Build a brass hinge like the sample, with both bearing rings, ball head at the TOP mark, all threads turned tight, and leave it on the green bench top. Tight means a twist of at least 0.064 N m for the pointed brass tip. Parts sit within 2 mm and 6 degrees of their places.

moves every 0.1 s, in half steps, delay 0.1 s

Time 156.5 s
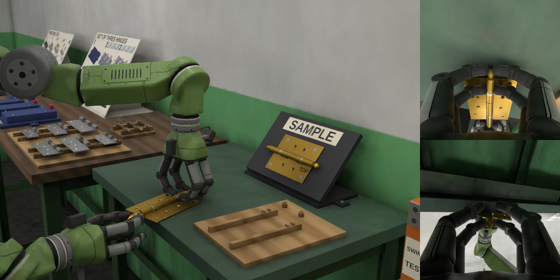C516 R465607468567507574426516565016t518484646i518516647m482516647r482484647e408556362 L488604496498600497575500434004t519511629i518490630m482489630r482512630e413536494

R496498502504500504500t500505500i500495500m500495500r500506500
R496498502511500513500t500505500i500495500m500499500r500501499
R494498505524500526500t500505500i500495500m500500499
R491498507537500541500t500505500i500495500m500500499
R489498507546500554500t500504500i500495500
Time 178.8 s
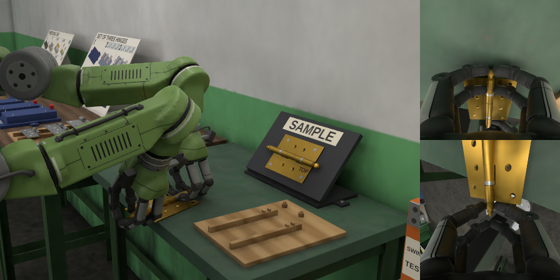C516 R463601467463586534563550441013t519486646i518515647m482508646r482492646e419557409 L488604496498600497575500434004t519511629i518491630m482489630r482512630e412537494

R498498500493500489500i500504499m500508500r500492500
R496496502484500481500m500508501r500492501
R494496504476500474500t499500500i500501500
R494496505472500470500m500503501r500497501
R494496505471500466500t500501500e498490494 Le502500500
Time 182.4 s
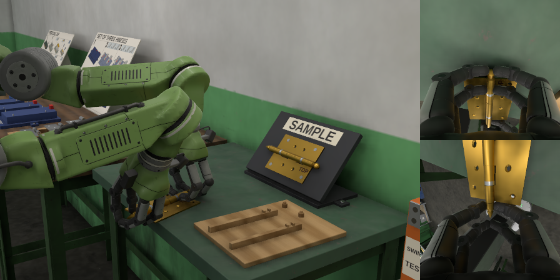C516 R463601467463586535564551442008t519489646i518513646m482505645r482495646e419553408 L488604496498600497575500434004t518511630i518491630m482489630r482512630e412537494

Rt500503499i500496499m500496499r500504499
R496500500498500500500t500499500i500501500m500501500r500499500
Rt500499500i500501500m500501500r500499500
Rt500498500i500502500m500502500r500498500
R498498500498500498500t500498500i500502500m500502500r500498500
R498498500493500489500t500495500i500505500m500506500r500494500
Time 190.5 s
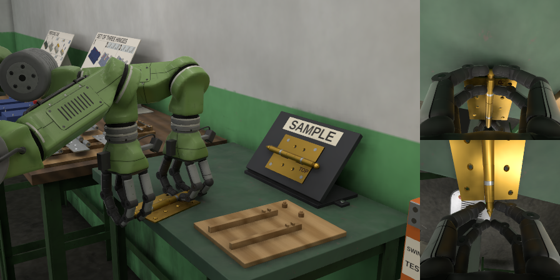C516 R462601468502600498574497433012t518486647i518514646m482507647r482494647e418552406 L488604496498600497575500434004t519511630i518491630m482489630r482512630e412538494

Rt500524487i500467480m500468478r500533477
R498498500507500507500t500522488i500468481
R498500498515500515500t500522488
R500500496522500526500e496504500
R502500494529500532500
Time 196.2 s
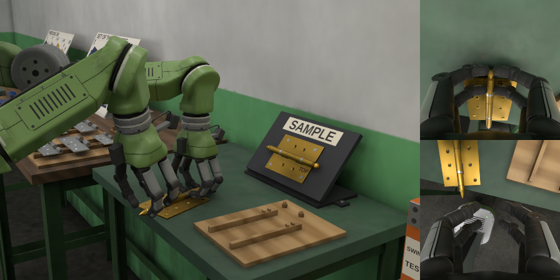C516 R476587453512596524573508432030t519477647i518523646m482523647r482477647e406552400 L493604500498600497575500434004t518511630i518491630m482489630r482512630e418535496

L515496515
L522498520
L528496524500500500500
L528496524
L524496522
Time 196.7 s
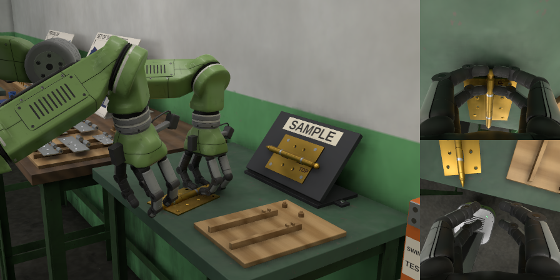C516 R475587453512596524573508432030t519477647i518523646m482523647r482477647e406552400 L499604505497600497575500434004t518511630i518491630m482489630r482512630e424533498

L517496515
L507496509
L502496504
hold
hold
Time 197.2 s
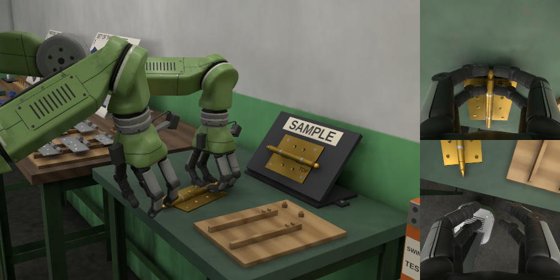C516 R475587453512596524573508432030t519477647i518523646m482523647r482477647e406552400 L503604508497600497575500434004t518511630i518491630m482489630r482512630e428530500

hold
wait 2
L498496498
hold
hold
Li500517488m500520485r500480488
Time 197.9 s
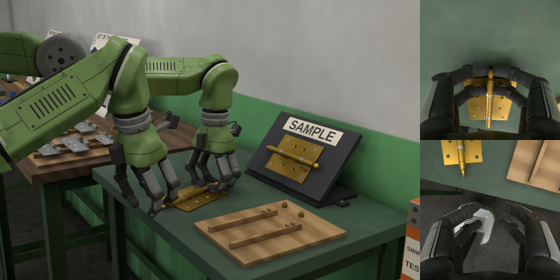C516 R476587453512596524573508432030t519477647i518523646m482523647r482477647e406552400 L503604508497600497575500434004t518511630i518491630m482489630r482512630e428530500

L498496500t500495497i500509495m500511494r500490495
Lt500501500i500501500m500501500r500499500
Li500499500m500499500r500501500
Lt500502500i500498500m500498500r500502500
Lt500502499i500498499m500498499
Lt500503500i500497500m500497500r500503500
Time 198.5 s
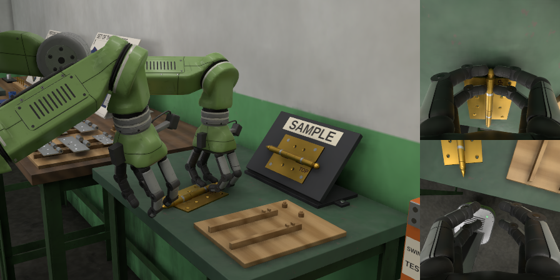C516 R475587453512596524573508432030t519477647i518523646m482523647r482477647e406552400 L503604508497600497575500434007t518513631i518489630m482488630r482513631e429530500

Lt500508500i500490500m500491500r500509500
Lt500513501i500485501m500486501r500514500
Li500486500r500511500
hold
Lt501503500
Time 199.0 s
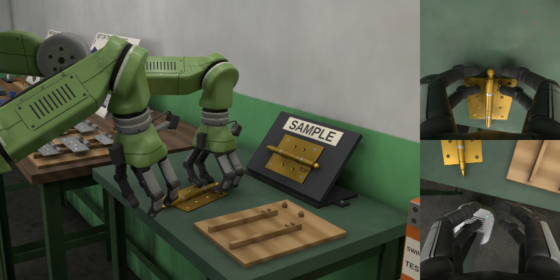C516 R475587453512596524573508432030t519477647i518523646m482523647r482477647e406552400 L503604508497600497575500434033t518525631i518476631m482475631r482525631e429530500

hold
hold
hold
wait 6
L498494500
L498486500
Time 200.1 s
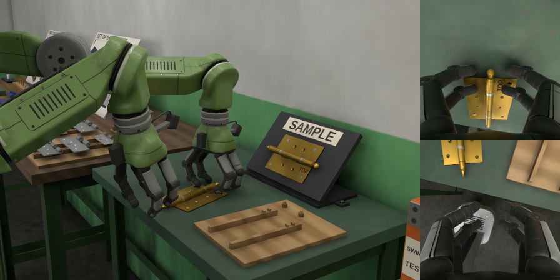C516 R475587453512596524573508432030t519477647i518523646m482523647r482477647e406552400 L503604508497600497575500434040t519528631i518472630m482472631r482528631e429530500

L496474502
L494460505
L484454521
L470456544
L461462559
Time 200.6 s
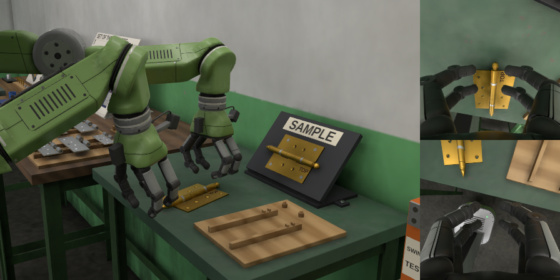C516 R476587453512596524573508432030t519477647i518523646m482523647r482477647e406552400 L501595511498600497575500434040t519528631i518472630m482472631r482528631e427528501

L457464563
L457466563
L459468561
L466472549
L477480534
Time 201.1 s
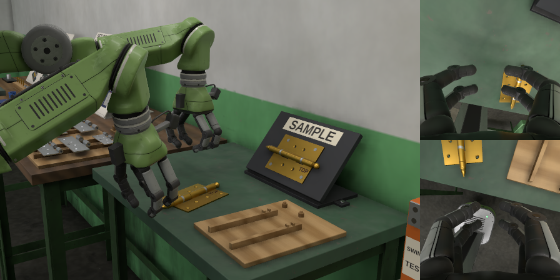C516 R475587453512596524573508432030t519477647i518523646m482523647r482477647e406552400 L490586528498600497575499434040t519528631i518472630m482472631r482528631e418526507

L486488519
L493496507
hold
hold
hold
hold
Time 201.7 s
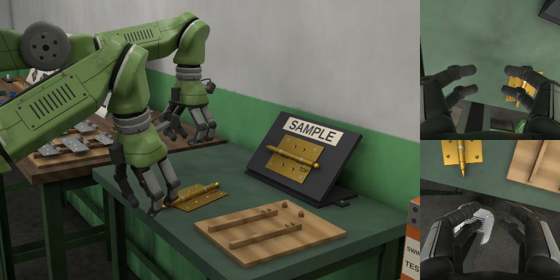C516 R475587453512596524573508432030t519477647i518523646m482523647r482477647e406552400 L488584531497600497575500434040t519528631i518472630m482472631r482528631e417525509

hold
hold
L498500500
hold
hold
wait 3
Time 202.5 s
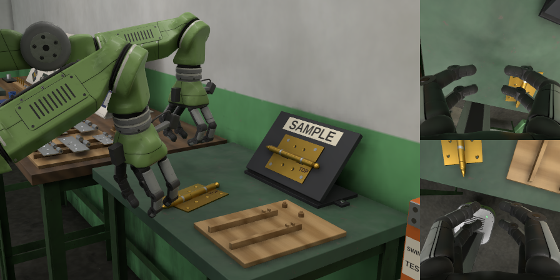C516 R475587453512596524573508432030t519477647i518523646m482523647r482477647e406552400 L488584531497600497575500434040t519528631i518472630m482472631r482528631e417525509

hold
hold
hold
hold
hold
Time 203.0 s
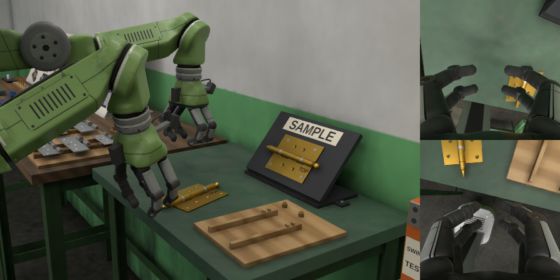C516 R475587453512596524573508432030t519477647i518523646m482523647r482477647e406552400 L488584531497600497575500434040t519528631i518472630m482472631r482528631e417525509

done
